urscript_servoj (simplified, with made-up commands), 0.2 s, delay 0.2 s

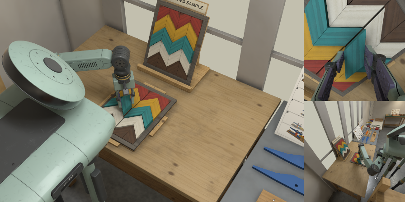R joints -82 105 64 134 61 97 78, 522 54 927, 0 0 -100, -71 71 0, 41. Torso joints 586. Base. Camera -323 -719 2177, 54 40 -74, 57 -82 -3
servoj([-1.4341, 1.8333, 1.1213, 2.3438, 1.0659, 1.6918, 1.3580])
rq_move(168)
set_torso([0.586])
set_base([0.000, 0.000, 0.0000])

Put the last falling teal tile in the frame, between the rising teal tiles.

servoj([-1.4315, 1.8223, 1.1460, 2.3568, 1.0906, 1.6784, 1.3531])
rq_move(178)
